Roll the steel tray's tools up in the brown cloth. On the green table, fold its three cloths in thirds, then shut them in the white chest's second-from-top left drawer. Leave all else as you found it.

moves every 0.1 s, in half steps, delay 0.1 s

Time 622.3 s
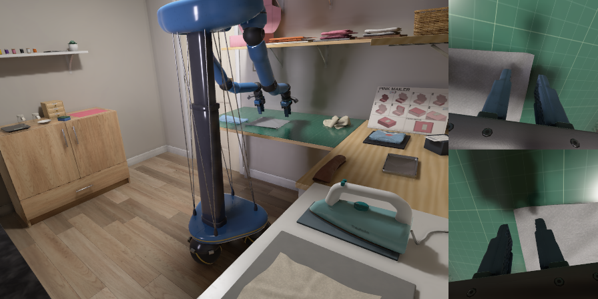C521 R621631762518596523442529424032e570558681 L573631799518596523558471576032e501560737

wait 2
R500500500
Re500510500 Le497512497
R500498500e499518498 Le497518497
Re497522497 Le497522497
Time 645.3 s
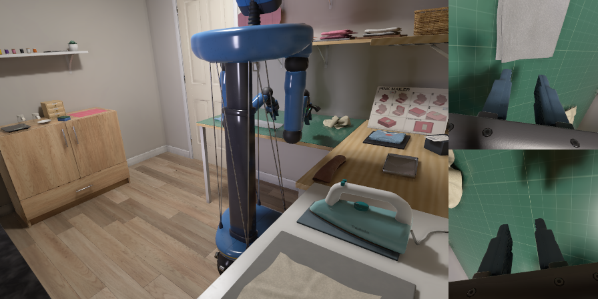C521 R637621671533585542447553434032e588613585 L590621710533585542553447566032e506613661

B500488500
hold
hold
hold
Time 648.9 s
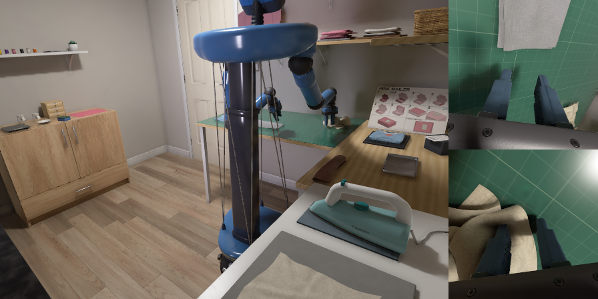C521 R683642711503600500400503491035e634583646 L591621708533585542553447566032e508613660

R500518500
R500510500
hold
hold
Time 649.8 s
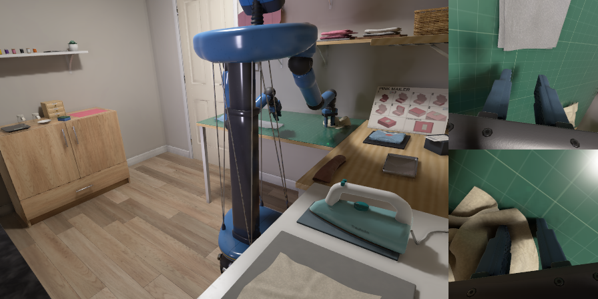C521 R683643711504600501400504491035e634583646 L591621708533585542553447566032e508613660

hold
hold
R499506498498498501494
hold
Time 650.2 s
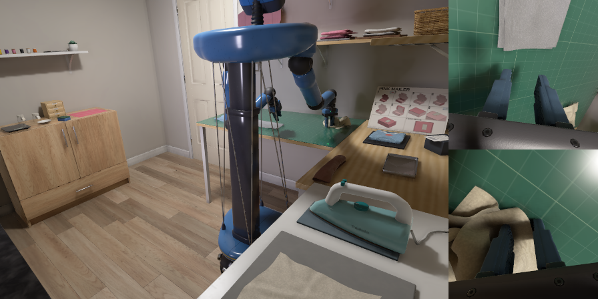C521 R684643711504600501400504491028e634583646 L591621708533585542553447566032e508613660

R499506498498500501500
hold
R496506498500500503493
hold
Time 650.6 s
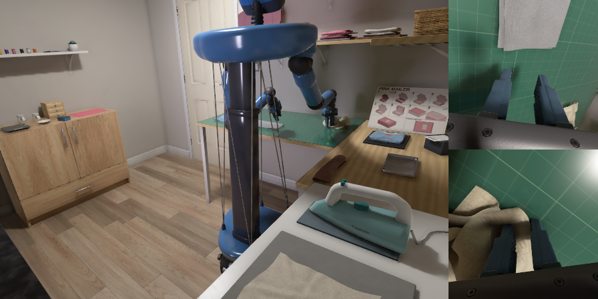C521 R684643711504600501401504491017e634583646 L591621708533585542553447566032e508613660

R499506498
hold
R499506498498500501492
R499506498498500501492
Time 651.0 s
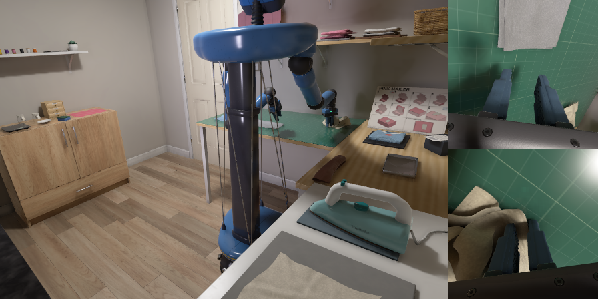C521 R684643711504600501401504491010e634583646 L591621708533585542553447566032e508613660

R497506500500500500495
hold
hold
hold
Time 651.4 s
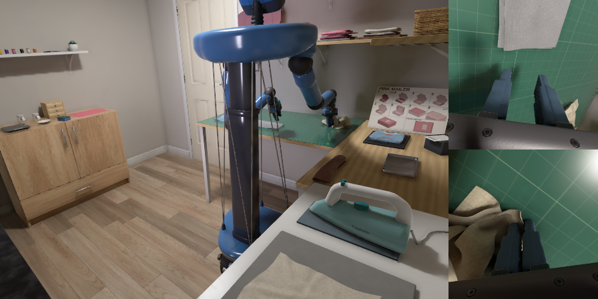C521 R684643711504600501401504491007e634583646 L591621708533585542553447566032e508613660

hold
hold
hold
hold
R490496495501500502500
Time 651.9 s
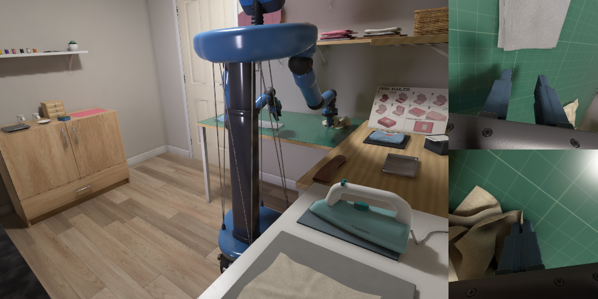C521 R684643711504600501401504491002e634583646 L591621708533585542553447566032e508613660

R484486490504500502500
R483480486507500499500
R479480481507500499500
R469484473506502498500
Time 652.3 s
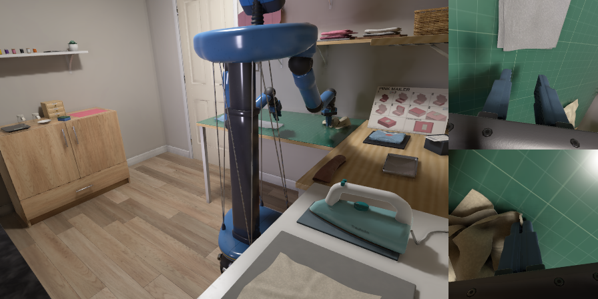C521 R681641709504600504401505491002e631587643 L591621709533585542553447566032e508613660

R461488467506504495500
R455492462506506495500
R451494458507508496500
R450496456507506496500
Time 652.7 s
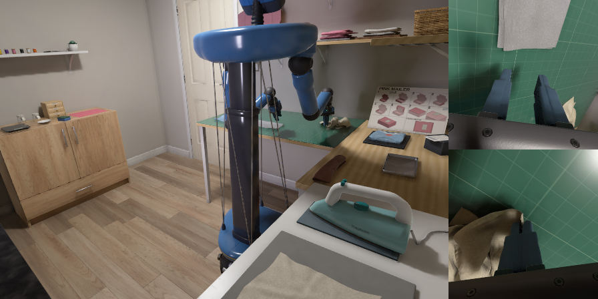C521 R672638701508599510400509495002e621600630 L591621708533585542553447566032e508613660

R450496456506506495500
R452494457506508495500
R455496454507508496500
R459498448506506498500
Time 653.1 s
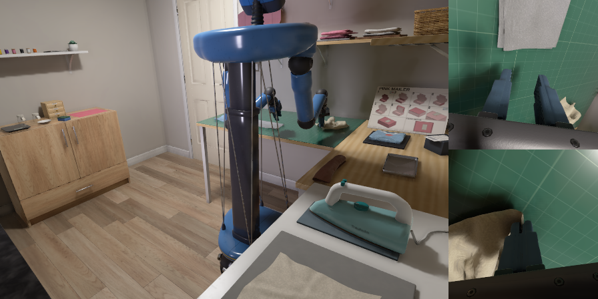C521 R661636691513598515401513501002e611607618 L591621708533585542553447566032e508613660

R465498443504506499500
R469500439504508499500
R470502437504508499500
R472500437504508499500
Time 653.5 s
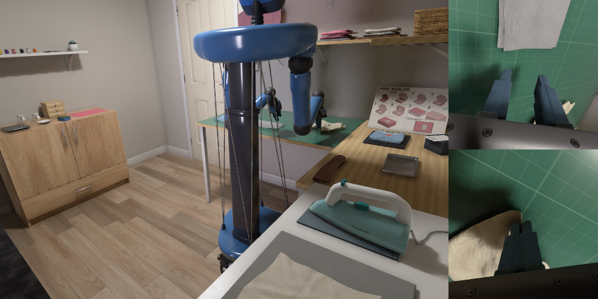C521 R653636678515597518401514507002e603612605 L591621708533585542553447566032e508613660

R476500439503506497500
R482500442502500496500
R486500444500496497500
R490500445500494497500
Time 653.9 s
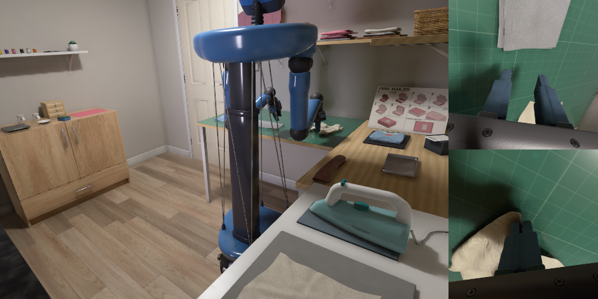C521 R649636667517596520402516510002e597613595 L591621708533585542553447566032e508613660

R493502446500492497500
R493500446500492497500
R494500450500494497500
R498500470500496497500
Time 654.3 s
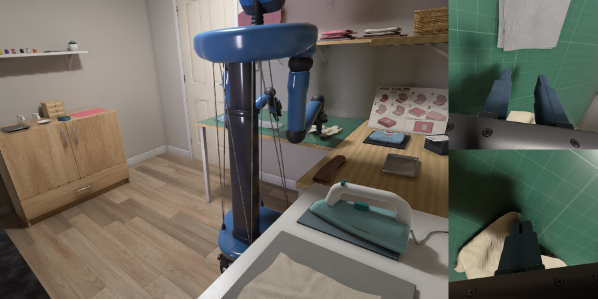C521 R646636653518596522402518504002e588613584 L591621708533585542553447566032e508613660

R499500490
hold
hold
hold
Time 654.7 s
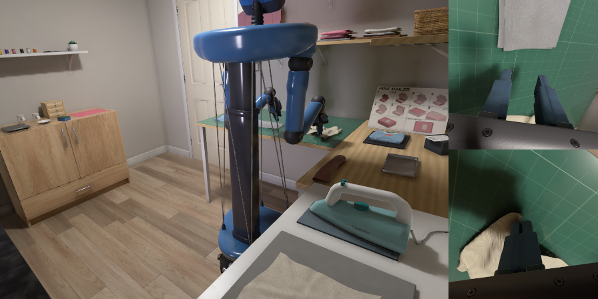C521 R646636651519596522402519503002e587612583 L591621708533585542553447566032e508613660

L503500497
R500500497499494498500 L525504486497504503500
R502500496497486497500 L550506476492510506500
R503500495497484497500 L562508468491512508500
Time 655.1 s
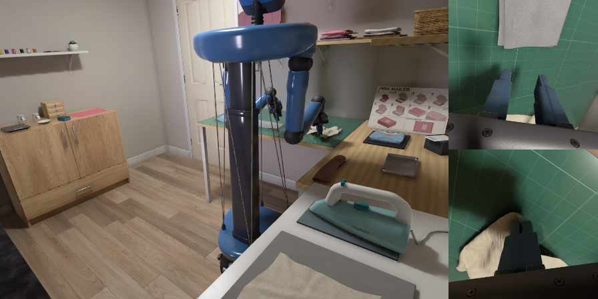C521 R646636650519596522402519499002e586612583 L595622706533586540555449566032e513613662

R505500493496484495500 L562508468492512509500
R503500495496484495500 L561508469492512509500
R502498493497484497500 L559508468491510508500
R502498493497484497500 L558510469490510506500
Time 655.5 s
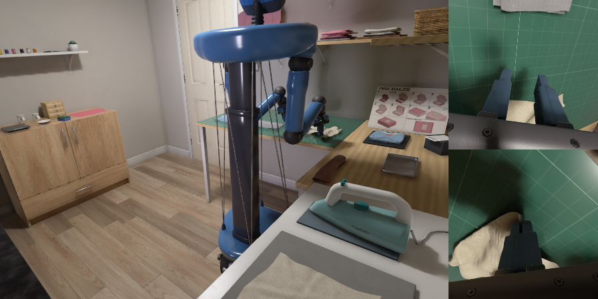C521 R647636649519596522403522488002e586612583 L607624700530590532563456564032e523612664

R503500495496484495500 L556512470491512508500
R502500496496482495500 L550516473489512512500
R502500496496482495500 L545522475488514513500
R503500497496482495500 L541526478487514516500
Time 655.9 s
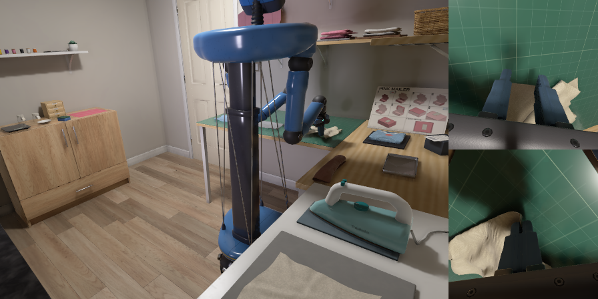C521 R648636648519596522406524475002e586612582 L619627694526594523571466561032e536610666

R503500497496482495500 L540528479487514516500
R503500497496480495500 L538528480487514516500
R502500499497482497500 L534528481487512516500
R502498499499490498500 L521516487492508509500
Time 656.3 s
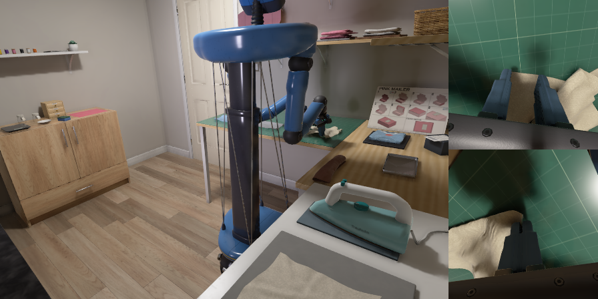C521 R648636647519596522412526461002e585612583 L628633689515598512581481555032e547606668

L507504496
hold
hold
L496510493497498503500
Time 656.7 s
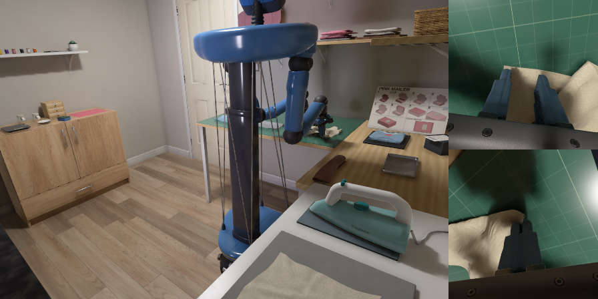C521 R648636647519596522414527457002e585612583 L631635688511599508584486553032e551604669

L494520484494498508500
L494524481493498511500
R500500500 L496522483495498510500
L497520490497498505500
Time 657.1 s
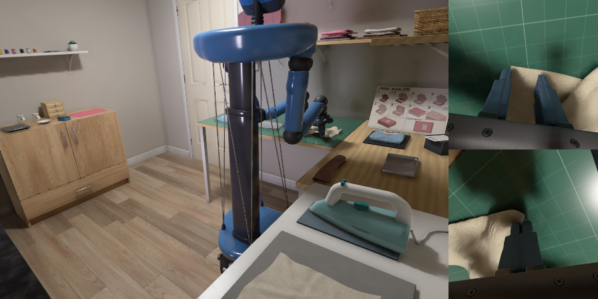C521 R648636647519596522414527457002e585612583 L630639685506600504584492554032e551604668

L497516497497498503500
L499516498
L500516500498500501500
hold
